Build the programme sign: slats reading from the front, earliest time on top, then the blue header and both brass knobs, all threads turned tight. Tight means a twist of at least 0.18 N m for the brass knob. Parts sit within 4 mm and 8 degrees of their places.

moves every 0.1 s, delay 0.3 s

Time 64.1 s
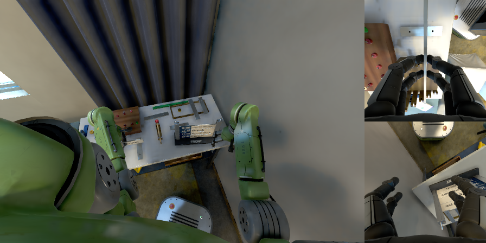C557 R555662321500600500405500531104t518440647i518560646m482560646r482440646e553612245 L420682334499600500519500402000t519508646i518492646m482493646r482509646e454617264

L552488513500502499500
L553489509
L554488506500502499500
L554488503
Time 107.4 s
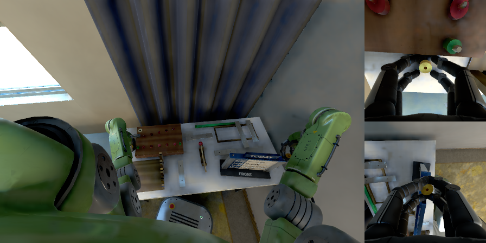C557 R621657306505599491510491401000t520502643i518508648m482505646r482499643e571608251 L419716342500600500513500401022t519519646i518481647m482481647r482519647e450634274

Lt500494500i500505500m500506500r500494500
Lt500494500i500505500m500506500r500494500
Lt500495500i500505500m500506500r500494500
Lt500494500i500506500m500506500r500494500
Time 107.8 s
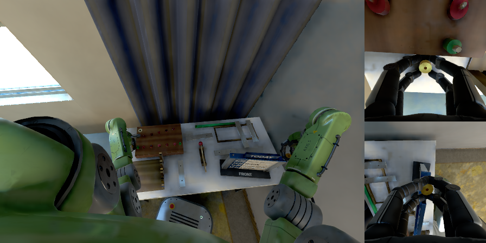C557 R621657306505599491510491401000t520502643i518508648m482505646r482499643e571608251 L419716342500600500513500401014t519515647i518485647m482485647r482514647e450634274

Lt500495500i500506500m500506500r500495500
Lt500498499i500503499m500502499r500498499
Lt500490495i500514494m500514493r500485493
Lt500482490i500525486m500526485r500474485
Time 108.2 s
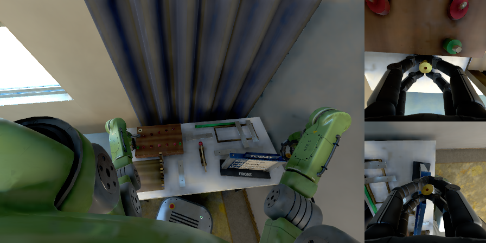C557 R621657306505599491510491401000t520502643i518508648m482505646r482499643e571608251 L419716342500600500513500401001t519508647i518491647m482492647r482508647e450634274

Lt500477486i500532479m500533479r500467478
Lt500480488i500528481m500529481r500471480
hold
hold
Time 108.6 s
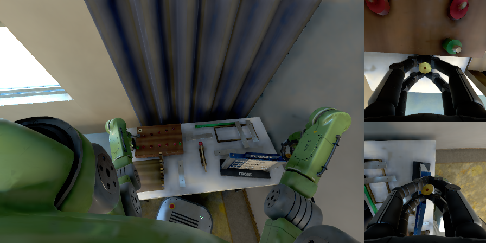C557 R621657306505599491510491401000t520502643i518508648m482505646r482499643e571608251 L419716342500600500513500401000t519503645i518496645m482496645r482503646e450634274

R500499499496500500500 L500482499
R500499499493500499500 L500464499
R500498500495499499500 L502452499
R500499499 L508449499500502500500
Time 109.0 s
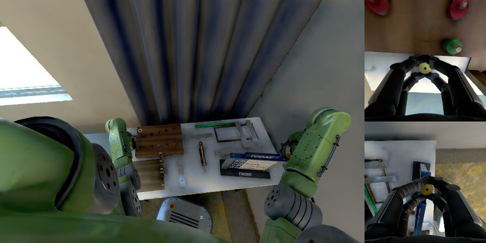C557 R621657306505599491510491401000t520502643i518508648m482506646r482499643e571608251 L419716342500600500513500401000t520503645i518496645m482497645r482503646e450634274

L524457500500513500500
L540469500499526500500
L549477500499532500500
L553481501499533499500
